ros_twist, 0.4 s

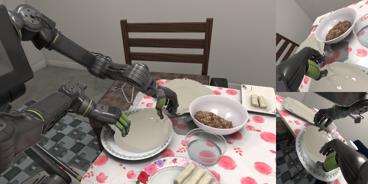R 367 193 24, 19 8 -98, 88 42 20, 30, tips 15 24 125, 21 69 125, 4 69 125, -12 70 122, -28 72 109. L 506 333 32, 0 0 -100, -58 -82 0, 31, tips 15 -23 124, 21 -70 125, 4 -70 125, -12 -70 122, -27 -72 109. Camera 703 -249 525, -40 75 -53, 90 42 -9

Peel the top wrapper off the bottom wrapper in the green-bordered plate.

right_twist: {linear: {x: 0.000, y: 0.000, z: -0.003}, angular: {x: 0.00, y: 0.00, z: 0.00}}
right_gripper: {position: 0.030}
right_thumb: {thumb_x: -0.003, thumb_y: 0.000, thumb_z: 0.000}
right_index: {index_x: 0.000, index_y: 0.000, index_z: 0.000}
right_middle: {middle_x: 0.000, middle_y: 0.000, middle_z: 0.000}
right_ring: {ring_x: 0.000, ring_y: 0.000, ring_z: 0.000}
right_little: {little_x: 0.000, little_y: 0.000, little_z: 0.000}
left_twist: {linear: {x: 0.005, y: 0.005, z: 0.004}, angular: {x: 0.00, y: 0.00, z: 0.00}}
left_gripper: {position: 0.031}
left_thumb: {thumb_x: 0.000, thumb_y: 0.000, thumb_z: 0.000}
left_index: {index_x: 0.000, index_y: 0.000, index_z: 0.000}
left_middle: {middle_x: 0.000, middle_y: 0.000, middle_z: 0.000}
left_ring: {ring_x: 0.000, ring_y: 0.000, ring_z: 0.000}
left_little: {little_x: 0.000, little_y: 0.000, little_z: 0.000}
